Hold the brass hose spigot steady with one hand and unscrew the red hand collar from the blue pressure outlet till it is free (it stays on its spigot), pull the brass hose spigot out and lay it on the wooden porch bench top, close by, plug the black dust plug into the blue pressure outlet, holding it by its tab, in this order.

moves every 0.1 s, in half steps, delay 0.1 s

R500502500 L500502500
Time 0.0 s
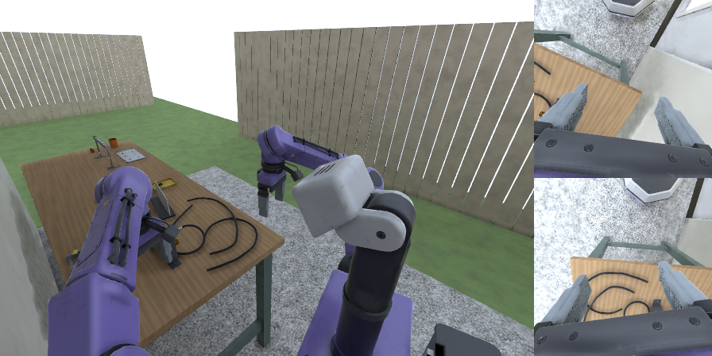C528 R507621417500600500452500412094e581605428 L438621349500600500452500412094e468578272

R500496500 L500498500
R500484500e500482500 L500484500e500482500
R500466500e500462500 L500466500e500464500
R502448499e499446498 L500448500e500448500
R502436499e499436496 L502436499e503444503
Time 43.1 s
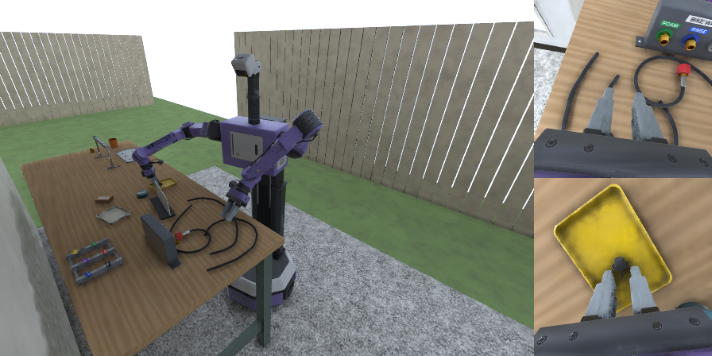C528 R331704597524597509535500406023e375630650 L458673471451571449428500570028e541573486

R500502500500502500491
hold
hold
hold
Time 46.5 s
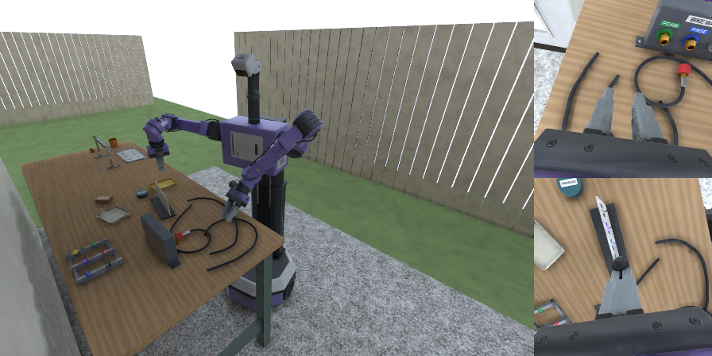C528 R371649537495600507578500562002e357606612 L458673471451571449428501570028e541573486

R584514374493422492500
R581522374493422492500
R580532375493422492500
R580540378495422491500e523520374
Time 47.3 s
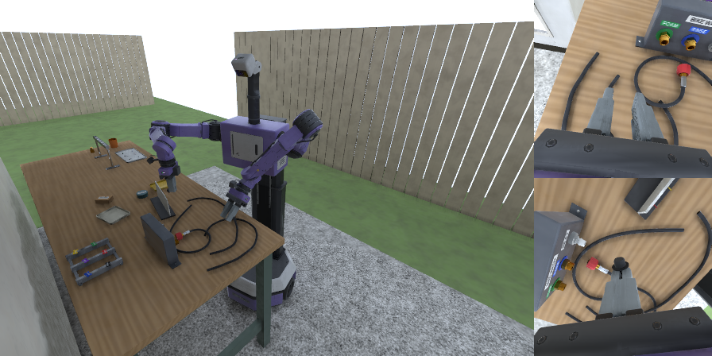C528 R398659496501600502498498600002e364611569 L458673471451571449428501570028e541573486

R551606409499424493500
R540616421499424493500
R526614441499428493500e548580448
R514604458500434494500 L500502500
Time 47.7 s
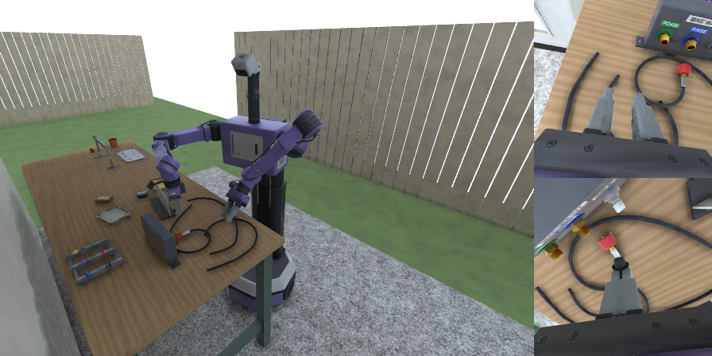C528 R405673482505600504460498592002e371620558 L458673471451571449428501570028e541573486

R504582478499448496500
R499558490500460497500
R497534497
R497518500
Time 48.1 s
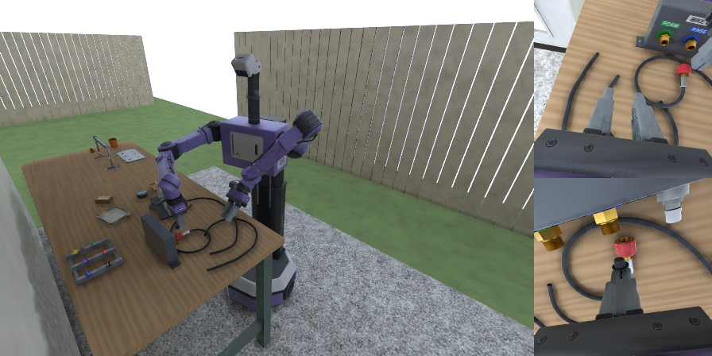C528 R407689477506600507431500572002e377630553 L458673471451571449428500570028e541573486

hold
hold
hold
R489500491498498501500
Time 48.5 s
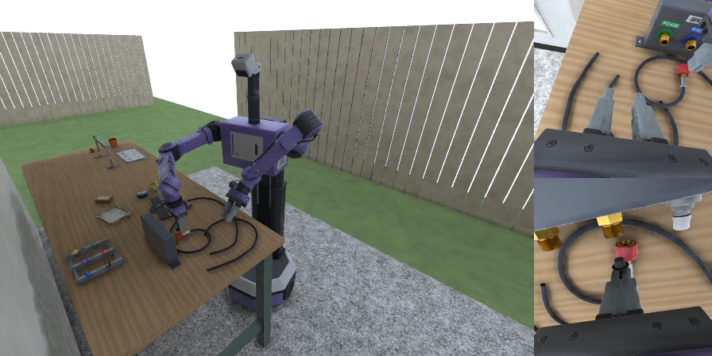C528 R407690477506600507429500570002e377631553 L458673471451571449428500570028e541573486

R479498481
R475498477
R479500481
R484502485
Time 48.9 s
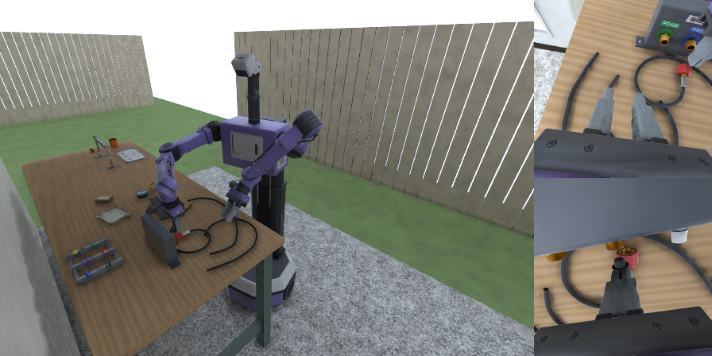C528 R404690474506600506428500570002e378630551 L458673471451571449428500570028e541573486

R488502489
R488502489
R491502489e507508496
R490502488e507504496
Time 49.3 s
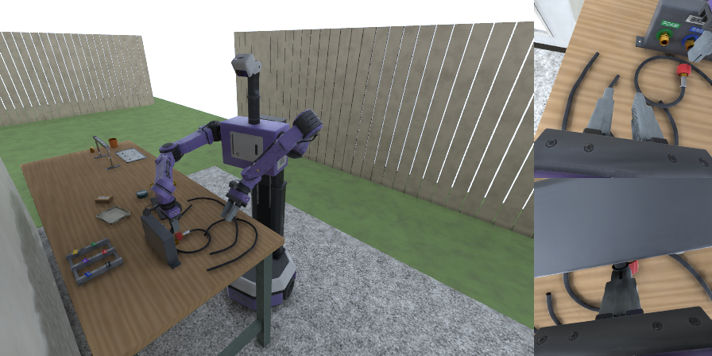C528 R402690472506600506428500570002e379630550 L458673471451571449428500570028e541573486

R489502491e506504495
R491500492498500501500
hold
hold
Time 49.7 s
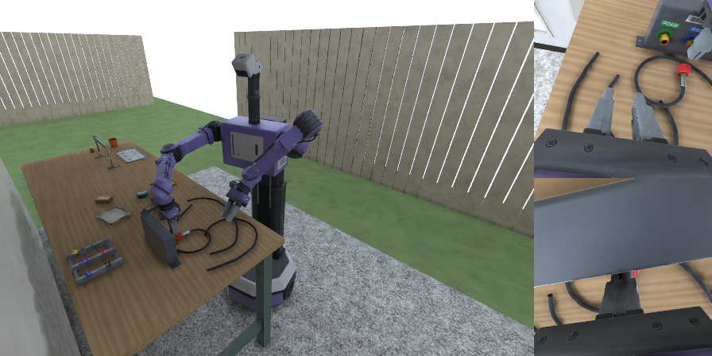C528 R401690471506600506428500570002e381631549 L458673471451570449428500570028e541573486

hold
R491502492
R487502488
R484502485
R481502482
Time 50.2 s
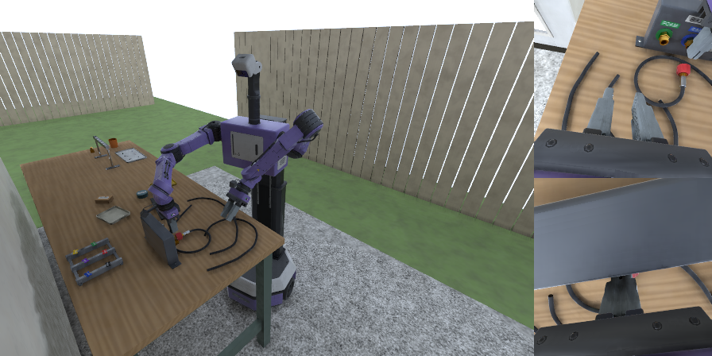C528 R400690470506600506428500569002e381631549 L458672471451570449428500570028e541573486

R484500485
hold
R484500485
hold
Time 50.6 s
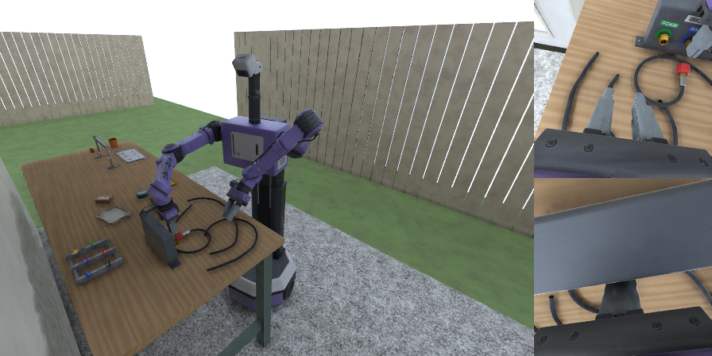C528 R400690470507600507428500569002e382631548 L459672472451570449428501570028e541573486

hold
R491502492
R496502498497500503524
R497502500
hold
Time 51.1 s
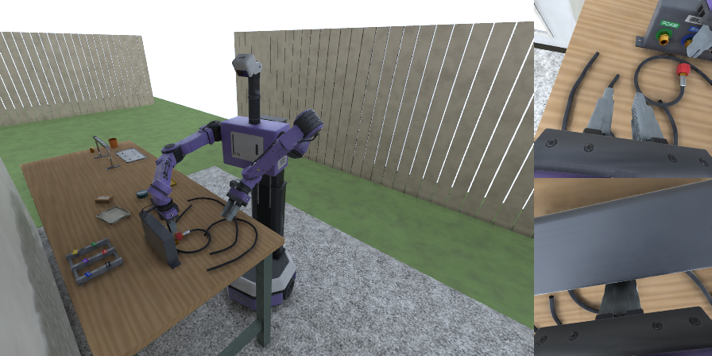C528 R400690470506600507428500569006e382631548 L458672471451570449428500570028e541573486

hold
R504498505497500503500
R511490509494500505500
R517478517491500508500
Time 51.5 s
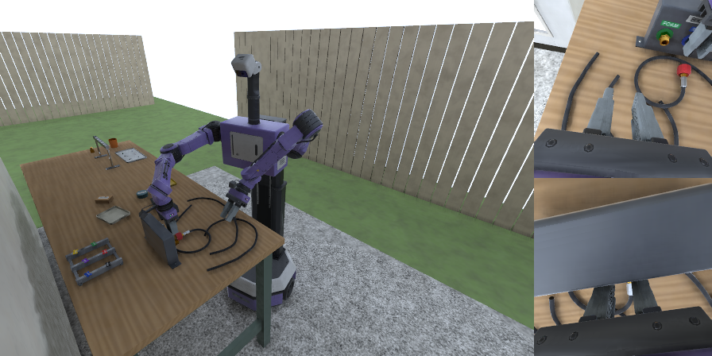C528 R400690470506600506428500569026e381630549 L458673471451571449428500570028e541573486

R524446524485500513500e465476527
R530414532482500519500e461460534
R528398529480500520500e465448530
R521400521480500520500e474446522
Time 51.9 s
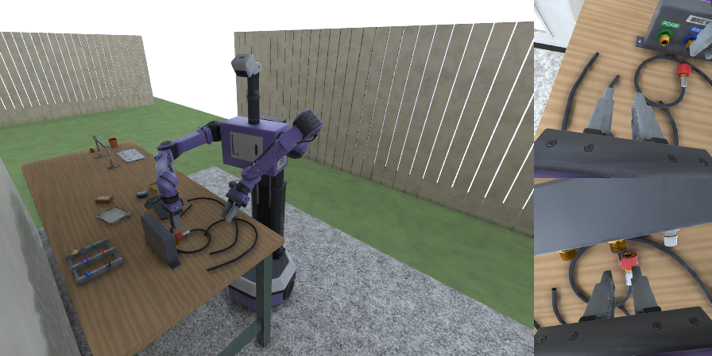C528 R404679474497600497428500569026e374625555 L458673471451571449428500570028e541573486

R513418512485500516500e486458512
R508438506491500511500e492466507
R503464503495500507500
hold
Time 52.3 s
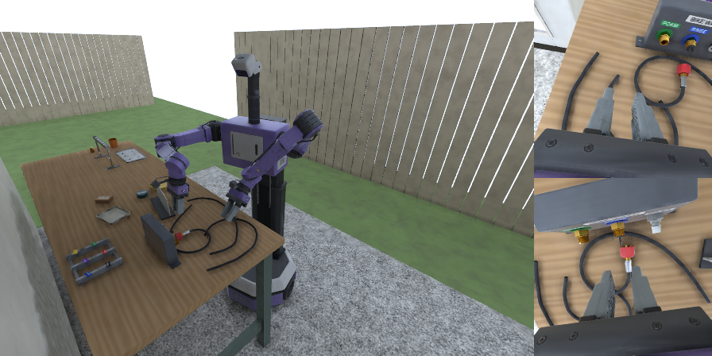C528 R406667476489599488428500569026e372619556 L458673471451571449428500570028e541573486

hold
hold
hold
hold
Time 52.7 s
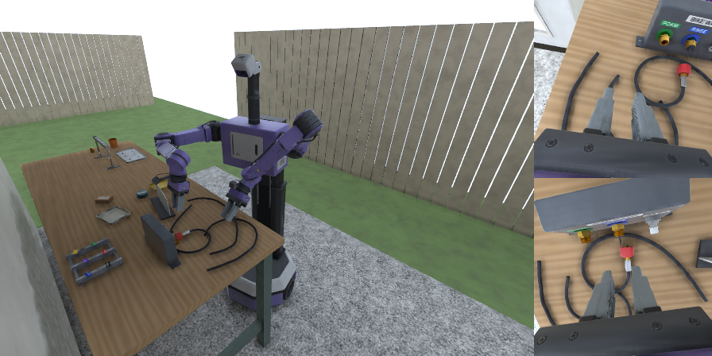C528 R406664477487598487428500569026e372618556 L458673471451571449428500570028e541573486

hold
hold
hold
hold
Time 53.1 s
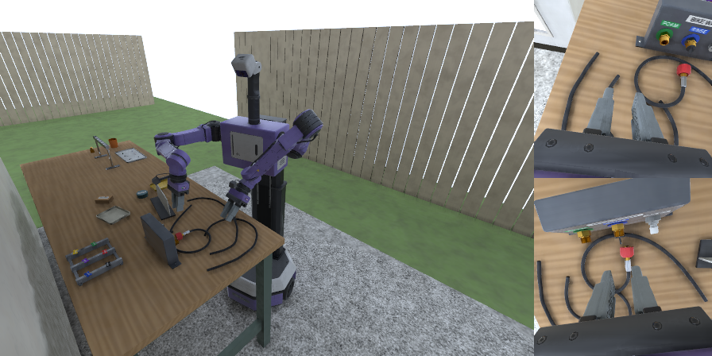C528 R406664476487598487428500569026e372618556 L458673471451571449428500570028e541573486

hold
hold
hold
hold
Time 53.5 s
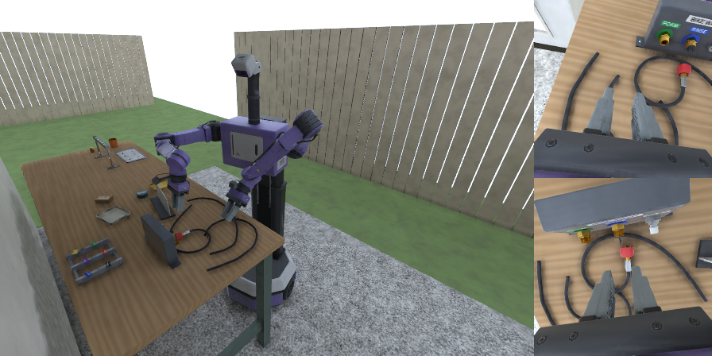C528 R406664476487598487428500569026e372618556 L458673471451571449428500570028e541573486

done
